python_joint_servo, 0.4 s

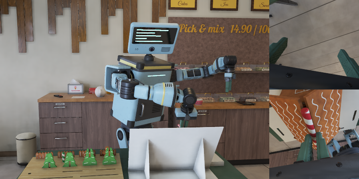R joints 98 33 -92 82 -69 87 83, 470 -143 988, -35 24 -91, -58 -81 0, 11. L joints 111 72 -78 102 97 -108 52, 415 431 1151, 0 -1 -100, -35 94 0, 110. Torso joints 494. Base. Camera 1323 -1241 1367, -75 65 -12, 66 76 0
right.servo_j([1.716, 0.568, -1.612, 1.426, -1.197, 1.523, 1.449])
right.gripper.move(0.011)
left.servo_j([1.932, 1.258, -1.355, 1.787, 1.695, -1.892, 0.915])
left.gripper.move(0.110)
torso.move(0.494)
base.move(0.000, 0.000, 0.000)

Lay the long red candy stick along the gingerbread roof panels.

right.servo_j([1.701, 0.565, -1.618, 1.417, -1.208, 1.509, 1.439])
right.gripper.move(0.022)
